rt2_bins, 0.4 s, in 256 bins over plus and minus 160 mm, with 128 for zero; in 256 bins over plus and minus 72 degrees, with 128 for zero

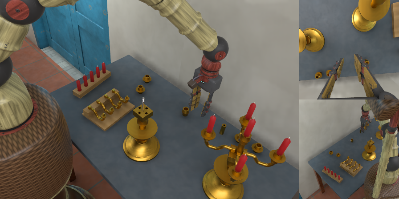R 637 -303 928, -2 1 -100, -3 100 1, 39. Base. Camera -22 -741 1700, 48 53 -70, 77 -64 4

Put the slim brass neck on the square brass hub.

0 187 99 89 127 128 127 181 128 128 128
